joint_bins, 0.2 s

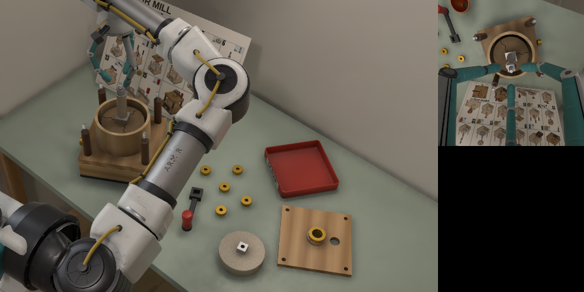R joints 116 7 -85 88 109 -98 16, 560 119 285, 0 0 -100, 39 92 0, 38, tips 0 -25 199, 22 13 200, -22 13 199. Torso joints 259. Camera -316 -581 1272, 61 29 -74, 50 -86 7

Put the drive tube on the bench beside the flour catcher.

123 130 125 134 124 132 130 55 128 128 128 128 128 128 128 128 128 128
